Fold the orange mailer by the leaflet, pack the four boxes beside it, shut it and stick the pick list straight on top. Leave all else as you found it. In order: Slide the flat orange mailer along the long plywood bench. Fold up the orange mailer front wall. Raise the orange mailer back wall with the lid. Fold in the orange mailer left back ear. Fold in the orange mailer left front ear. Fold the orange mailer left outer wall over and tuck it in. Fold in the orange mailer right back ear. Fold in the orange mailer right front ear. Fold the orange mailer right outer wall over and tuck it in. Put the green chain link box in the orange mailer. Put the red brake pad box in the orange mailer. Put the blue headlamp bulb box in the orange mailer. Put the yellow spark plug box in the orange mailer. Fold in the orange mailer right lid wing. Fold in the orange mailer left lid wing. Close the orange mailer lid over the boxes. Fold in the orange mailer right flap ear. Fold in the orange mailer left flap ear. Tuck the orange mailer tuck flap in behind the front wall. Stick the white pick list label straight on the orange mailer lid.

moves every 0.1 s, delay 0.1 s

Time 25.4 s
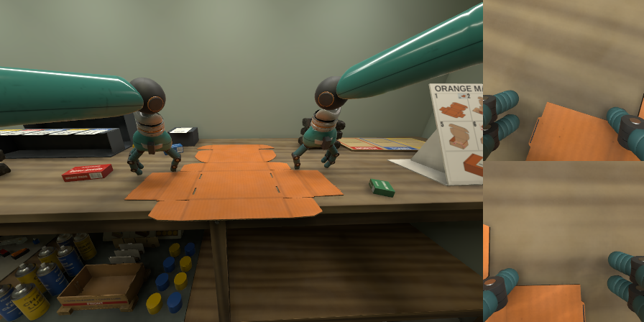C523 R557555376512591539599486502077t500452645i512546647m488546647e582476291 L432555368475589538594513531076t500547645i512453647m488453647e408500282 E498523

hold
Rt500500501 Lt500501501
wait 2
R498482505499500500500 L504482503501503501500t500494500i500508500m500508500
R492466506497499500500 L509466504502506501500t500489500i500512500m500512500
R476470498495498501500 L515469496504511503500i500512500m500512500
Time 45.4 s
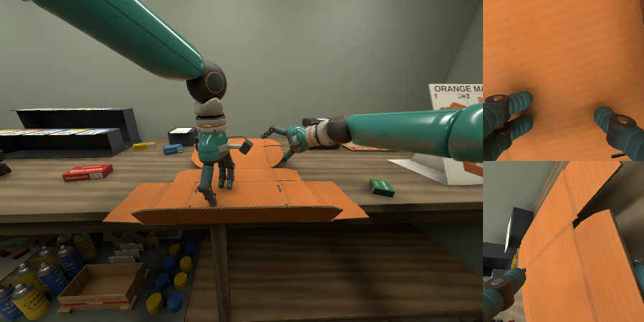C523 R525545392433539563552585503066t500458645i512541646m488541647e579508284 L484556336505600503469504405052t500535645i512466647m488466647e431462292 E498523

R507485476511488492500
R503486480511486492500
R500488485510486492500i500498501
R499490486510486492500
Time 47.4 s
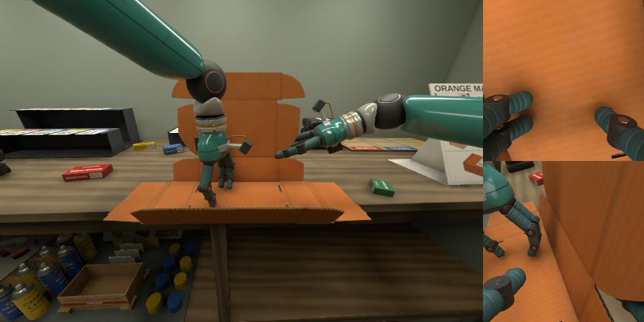C523 R524538352412544519525507597065t500458645i512541646m488540646e600511270 L484556336505600503468504405053t500536645i512466647m488465646e431462292 E498523

R500519494517492498500 Lm500499501
R500522496516494498500m500501500 L499510500
R498523497516499498500i500495500
R496521498517505498500
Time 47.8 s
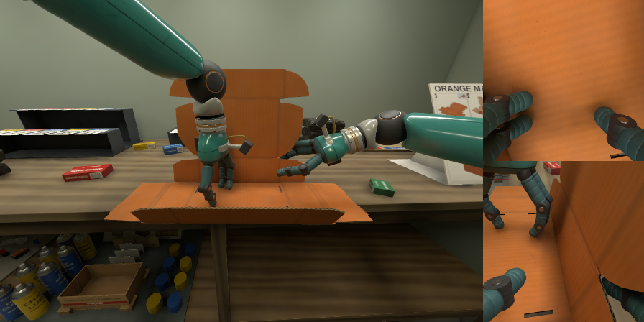C523 R524546349412542523516482597065t500458645i512541647m488540646e600518266 L484556336505600502469504405053t500536645i512466647m488465647e431462292 E498523

R494519498516509499500 L499510500
R494515498515510499500 Lm500501500
R496509499509507500500 Lt500500502
R497505499503503500500e503502495 Lm500501499
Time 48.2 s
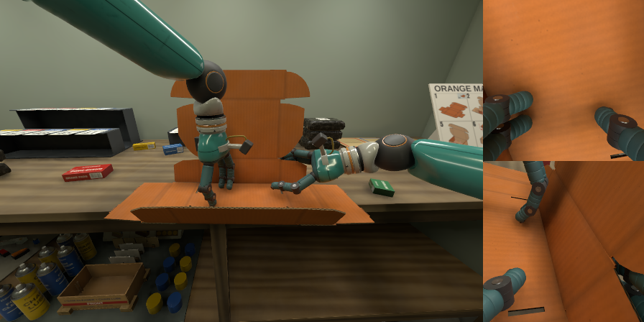C523 R522552349417538540526462589066t500458645i512540647m488543646e601525258 L484556336505600502469504405053t500536645i512466647m488465647e431462292 E498523

hold
Rm500498501
Ri500497500m500497501 Lt500499501
R499506498
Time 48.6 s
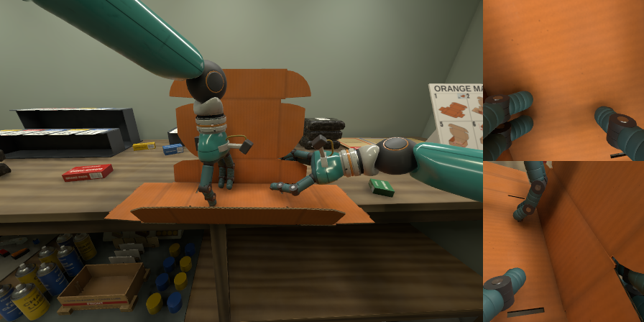C523 R522552349417537541527461588066t500458645i512540647m488544646e602524258 L484556336505600502469504405053t500536646i512466647m488466646e431462292 E498523

R499509497m500495500
R498511497i500498500
R498512498
R498513498m500494501
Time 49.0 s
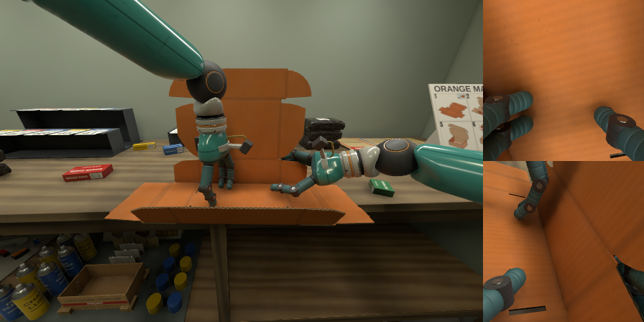C523 R522553349417538542526460588066t500458645i512540647m488544646e602525258 L484556336505600502469504405053t500536646i512466647m488466646e431462292 E498523

R498513498i500498500m500493501
R498514498m500492501
Rm500490501
R497514497i500499500
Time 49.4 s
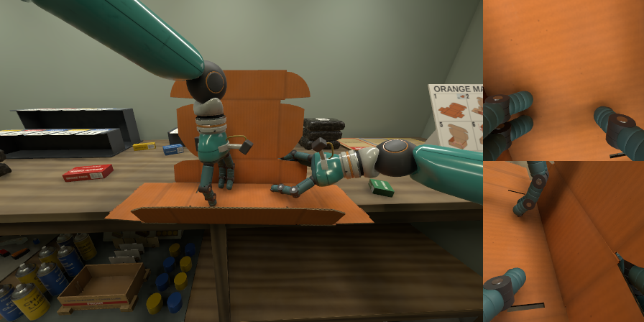C523 R522553349418538542526459587067t500458645i512540647m488545646e602525258 L484556336505600502469504405052t500535646i512466647m488466646e431462292 E498523

Rm500489501
Rm500488501
Lt500500501
Rm500487501 L499510501
Ri500499500m500486501 Lt500500501
R496514496i500500501 Lt500501500
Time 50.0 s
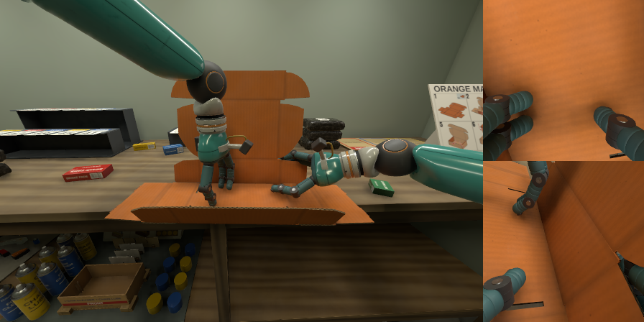C523 R522553349418539542525458587066t500458645i512540647m488544646e602524258 L484556336505600502469504405052t500535646i512466647m488466646e431462293 E498523

Ri500501500m500486501
R496514496m500486502 L499510501502500499500
L499511501499500500500t500500501
Rm500486501 L499513501497500501500
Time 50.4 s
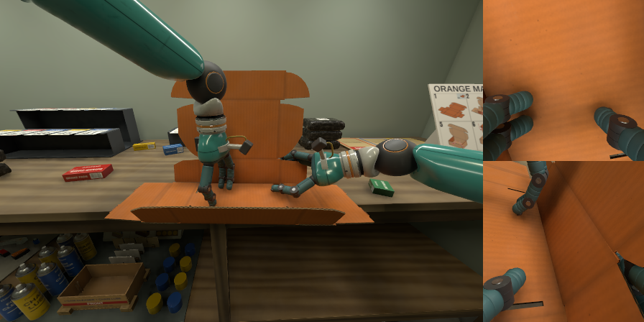C523 R522553349418539542525458587066t500458645i512541647m488542647e602524258 L484556336505600502468503405052t500535645i512466647m488466646e431463293 E498523

L499513501
Rm500493500 L499513500m500499501
R498510501t500495501i500497500m500499500 L498514499t500499501
R498511501t500494502i500496500m500503500
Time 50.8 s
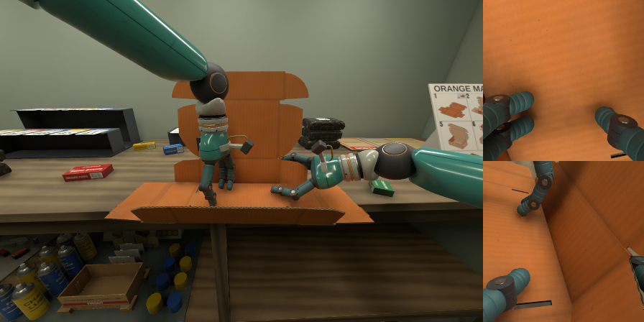C523 R522555348417538541526462589057t500462645i512544647m488530648e601526257 L484556336504600499468500405052t500536645i512467646m488467646e432464293 E498523

R498512500t500493501m500505499 Li500498501m500498502
R498513500t500492501i500495500m500506499 Lm500498502
R498514501t500491501i500494500m500506499 L499514500
R499515501t500489501m500506499 Lt500499501m500497501
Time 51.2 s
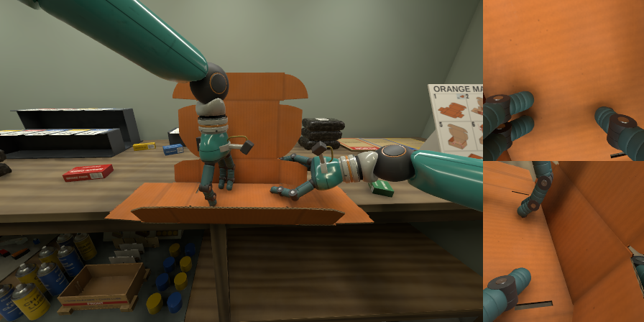C523 R522555348416537540526462589059t500463645i512544647m488535647e600527257 L484556336504600500468501405052t500536645i512466647m488467646e432464293 E498523

Rt500488501i500493499m500505499 Li500498500
Rt500487501m500505499 Lt500498501m500496501
Rt500488501i500491500m500490500 Li500497500m500496502
Ri500485499m500487500 L499515500
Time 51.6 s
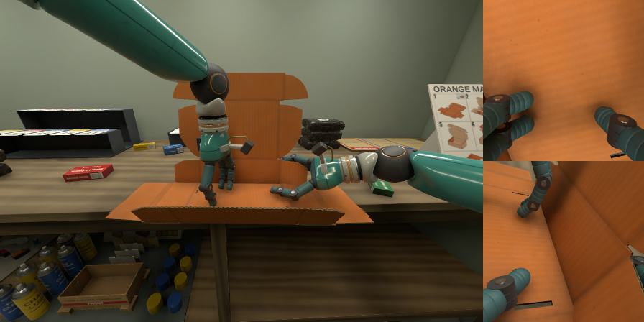C523 R522555349416536540527463589062t500462645i512542646m488541646e600527257 L484556336503600500468501405052t500536646i512466646m488467646e432464293 E498523

hold
R498515500m500494500 Li500500501
Li500501500m500495502
Li500502500
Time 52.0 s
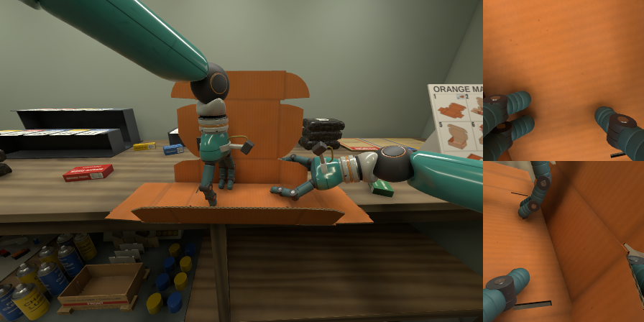C523 R522555349416536540527463589054t500462645i512538647m488528646e600527257 L484556336503600500468501405053t500536646i512464647m488467646e432464293 E498523

hold
Lt500497501m500494502
hold
Li500502500
Li500501500m500493502
Lt500497500
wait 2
R498514498506501498500
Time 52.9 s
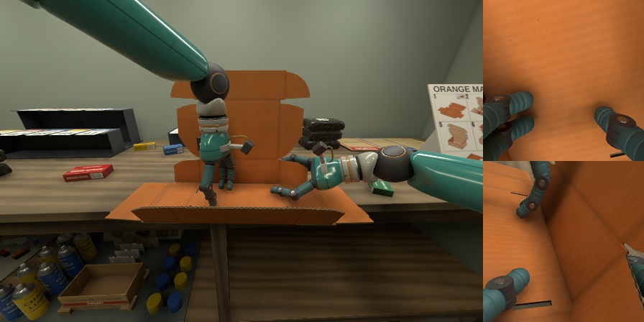C523 R522555349416536540527463589054t500462645i512537647m488528646e600527257 L484556336503600500468501405052t500536646i512466647m488467647e432464293 E498523

R498513497512501497500 Lm500492501
R498513497514502497500
R499514498514502497500
R499516499
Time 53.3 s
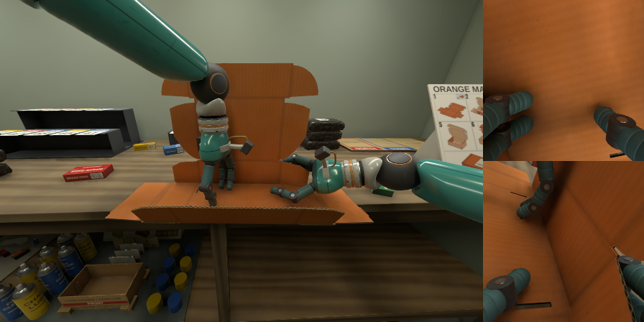C523 R522554347416529547528449581051t500463645i512533647m488528646e600531252 L484556336503600500468501405052t500535645i512466647m488466646e432464293 E498523

R499517501504501498500 Li500500499
L499515501i500500499
Li500500499
Li500500501
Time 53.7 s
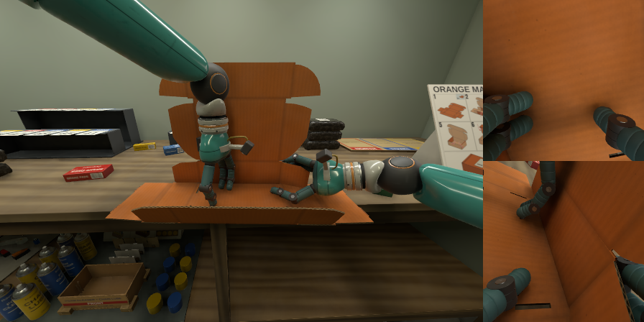C523 R522554347416528547528448581051t500463645i512534647m488528646e599532252 L484556336503600500468501405052t500535645i512466647m488466646e432464293 E498523

Li500500501
hold
Lt500499501
Ri500502500 Lm500492502
Ri500504500
Ri500504500
Lm500492502
Ri500499499
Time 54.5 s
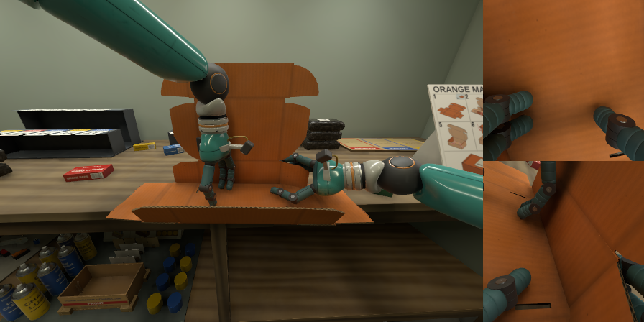C523 R522554347416528547527447580053t500463645i512539647m488528646e599532252 L484556336503600500468501405052t500535646i512466647m488466646e432464293 E498523

Ri500495499
Lt500499500
hold
hold
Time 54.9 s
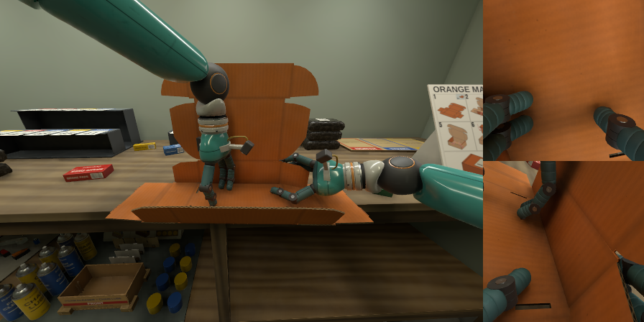C523 R522554347416528547527447580053t500463645i512538647m488528646e599532252 L484556336503600500468501405052t500535645i512466647m488466646e432464293 E498523

L499515501499500499500t500499501
hold
hold
L492490500m500491502
L482479498500499497500
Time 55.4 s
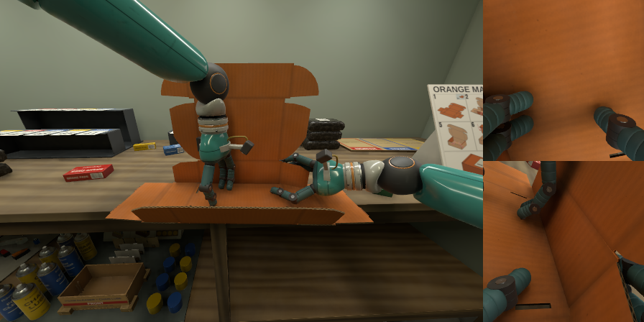C523 R522554347416528547527447580053t500463645i512538647m488528646e599532252 L484556336503600500468501405052t500535646i512466647m488465647e432464293 E498523

R499517501 L469476500503497493500t500501500m500499500
Ri500497500 L458485498503496490500m500506499e447484485
Ri500495501 L453491500503495488500t500501499m500507498e443490480
Ri500493501 L452495501503495488500e444498476
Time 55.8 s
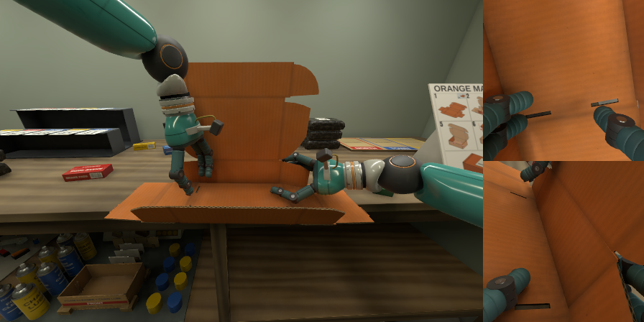C523 R522554347416528547527447580053t500462645i512538647m488528646e600531252 L466546335516598505474509404054t500535646i512466647m488463647e409455286 E498523

Ri500491500 L451498501503495488500e447503473
Ri500490499 L453498503504495488500m500501500
Ri500490498m500498500 L460501512504494488500
L471502524503494487500
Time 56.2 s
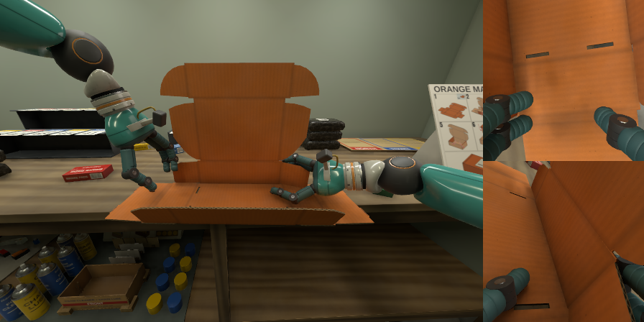C523 R522554347416528547527447580052t500462645i512535647m488528646e599532251 L447544337533593514485520403053t500535645i512466647m488465646e388458275 E498523

L484505537503495489500
L497508542503496491500
L512514529502498495500
L521520513e517513514
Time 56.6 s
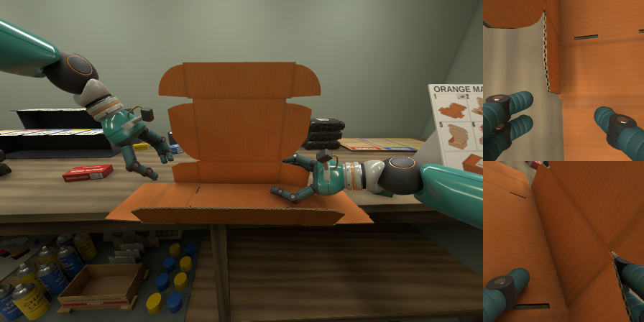C523 R522554347416528547527447580051t500462645i512534647m488526646e599532251 L445546352545587519493525403053t500535645i512466647m488466647e390468278 E498523

L526522506e518509513
L524521505e517510511
L514514504e510507506
Le503503502
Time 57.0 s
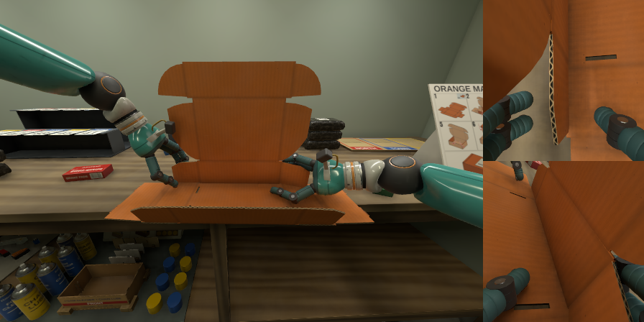C523 R522554347416528547527447580051t500462645i512533647m488526646e599532251 L455553353544587520493525403053t500535645i512466647m488466647e396472282 E498523

L500503501
hold
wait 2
L500504502
L500505503
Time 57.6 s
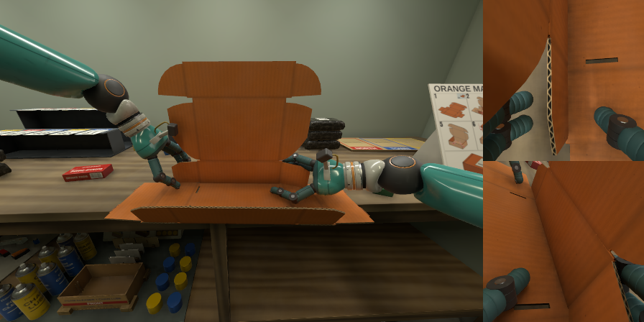C523 R522554347416528547527447580051t500462645i512533647m488526646e599532251 L455553353544587520494525404053t500535645i512466647m488466647e396472282 E498523

hold
hold
L499503499
L498499486499499499500
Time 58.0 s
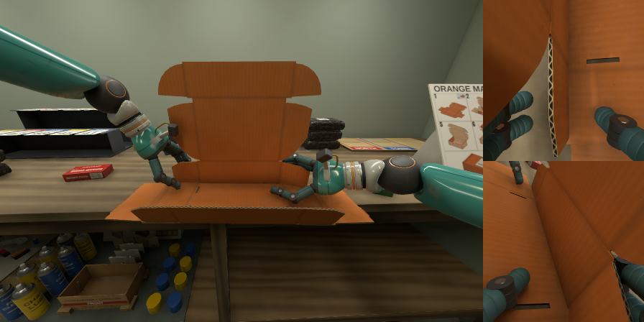C523 R522554347416528547527447580051t500462645i512533647m488526646e599532251 L455553354544587520493525403053t500535645i512466647m488466647e396472282 E498523

L497494472498498499500
L500493469495495498500e483480488
L506496472491491496500e491484492
L514498475488489495500e498489497
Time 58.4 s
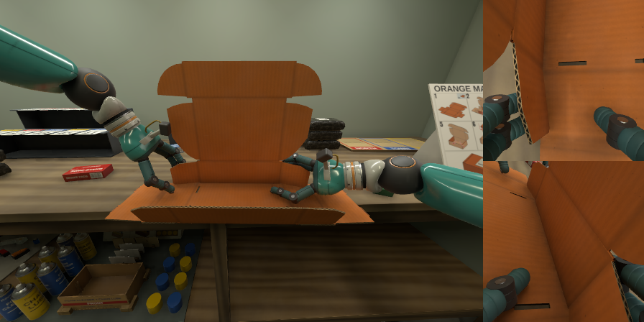C523 R522554347416528547527447580049t500463645i512532647m488526646e600532251 L455551342545587518500520402054t500535645i512463647m488466647e390465278 E498523

L521497478489489496500i500504499
L530498484492490498500i500505499
L536497491496491500500i500506499
Ri500503500 L539497500501493502500i500507499
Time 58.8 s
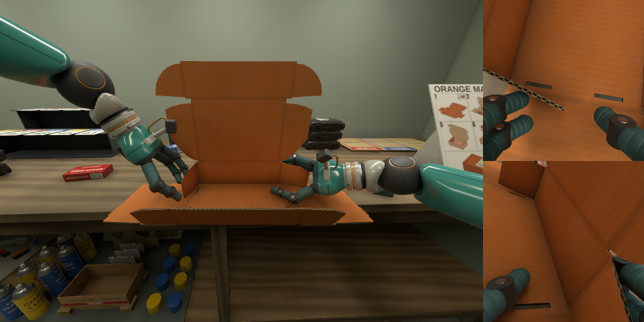C523 R522554347416528547527447581050t500462645i512534647m488526646e600532252 L464549333547587514517507402054t500535645i512463647m488466647e395459280 E498523

Ri500505499 L535498510506496505500i500505499e541474517
Ri500506499 L527500515509499507500i500503500
L519500517509501507500
Ri500499499 L509501512506501504500i500499501
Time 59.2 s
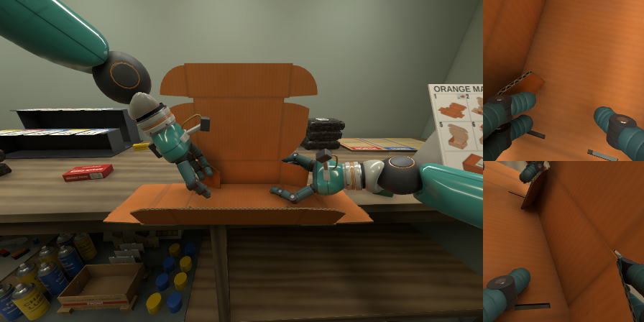C523 R521554347416528547527447581054t500462645i512540646m488528647e599532252 L478548337539589525521517404051t500535645i512469646m488466647e412449286 E498523

Ri500494500 L502501506
Li500497501
L497501501499500500500
L488496494494499496500i500497500
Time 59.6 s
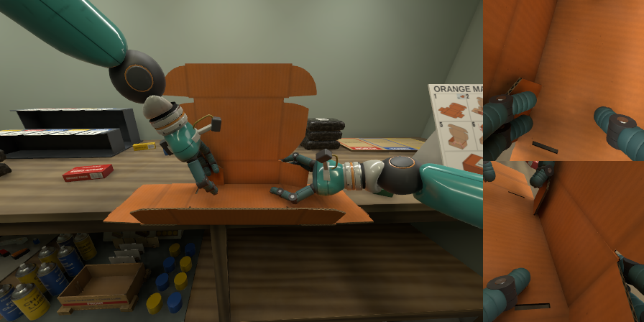C523 R522554347416528547527447581054t500462645i512539646m488528647e599532251 L479548338537589528520521404051t500535645i512468647m488466647e413448286 E498523

Ri500493501 L480488487489500493500i500497500
Ri500490501 L485479491494503499500i500497500
Ri500488500 L497473499501506506500
Ri500487498 L507471505505507511500
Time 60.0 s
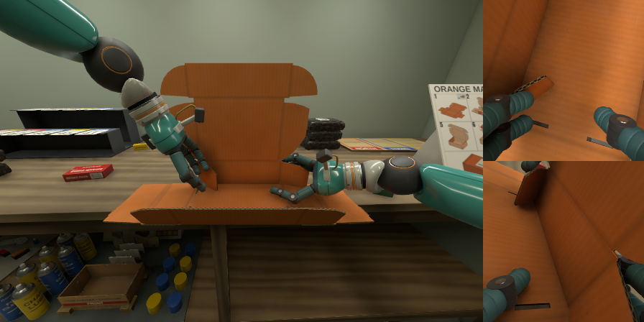C523 R522554347416528547527447580052t500462645i512536648m488527647e600532251 L474541334540590520519513403052t500535645i512466647m488466647e404447282 E498523

Ri500490497 L508474509507506512500e523471500
L507478514507506511500i500501500e524477501
L506483519505505509500
Ri500503500 L504491524503503505500
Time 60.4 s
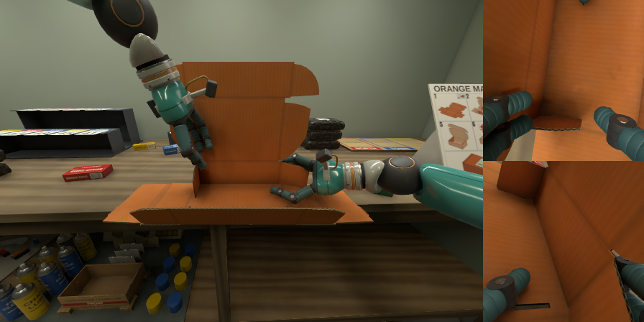C523 R521554347416528547528447580051t500462645i512534647m488527647e599532252 L476530338527593526506525403052t500535645i512465647m488466647e412438282 E498523

Ri500504499 L500499522501502501500
Ri500503499 L489505499502505495500
Ri500498498 L479508473503510491500
Ri500494498 L474509459504512488500m500498500e446503473
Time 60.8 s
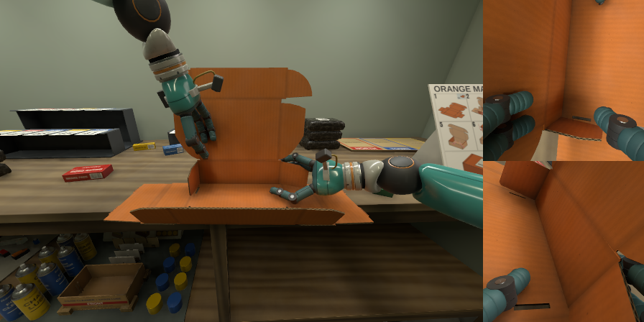C523 R521554347416528546527448581054t500462645i512540647m488528647e599532251 L474529341530591527500529404052t500535645i512466647m488467647e404441280 E498523

Ri500490499 L475510456504512487500e445509469
L476510457503513487500e445518466
L476511458503513488500
Ri500498502 L477514461503513488500
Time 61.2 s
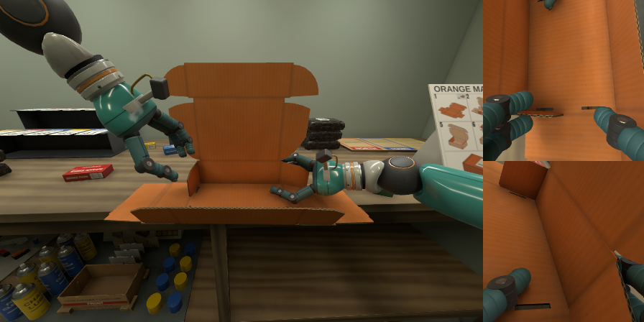C523 R521554347416528547528447580051t500463645i512536646m488527647e599532251 L463532322552582525488536407052t500535645i512466647m488465647e381447265 E498523

L481519466503512489500
Ri500498502 L490530481503509493500
Ri500497501 L499536498503506497500
Ri500496499 L500526515502504499500
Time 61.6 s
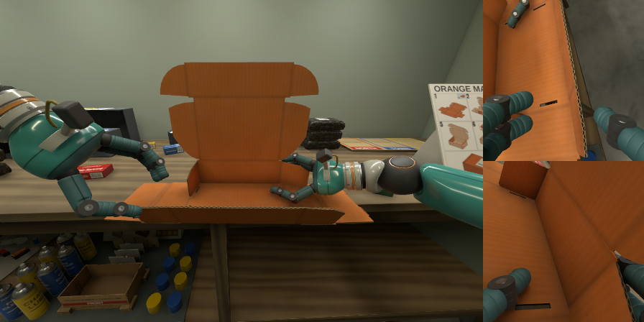C523 R522554347416528547528447580052t500463645i512537648m488527647e600532252 L457542310565573521480543412052t500535645i512466647m488465647e371461258 E498523

Ri500496498 L496511527
L496498534502499501500
L501492537503497503500e513494516
L512490535505495506500e524479525
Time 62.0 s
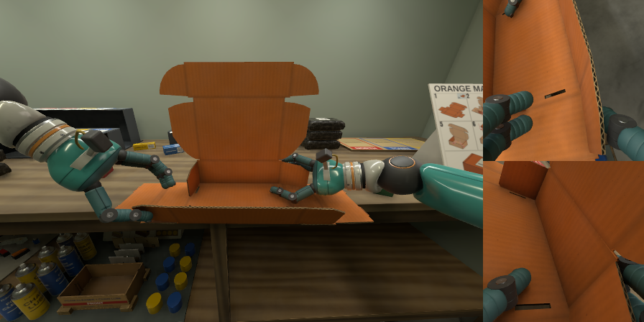C523 R521554347416528547528447580051t500463645i512536647m488527647e600532252 L456545321565573522479546414054t500537645i512466647m488465647e374465263 E498523

L524490529505493508500e535463531
L530491514502492509500t500498500e548448533
L529492501498492510500t500497500e562436529
L524494493494493510500e558448520
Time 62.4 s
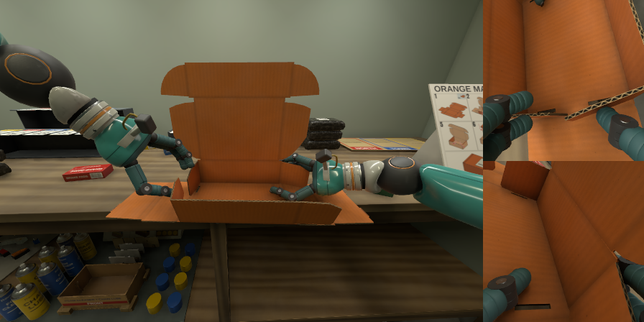C523 R521554347416528547528447580051t500463645i512536647m488527647e599532251 L466541329553579531481547414054t500537645i512466647m488465647e394445276 E498523

L521498489490494510500
L518506486487496510500t500499500
L517507486487498508500
L507498495494499504500
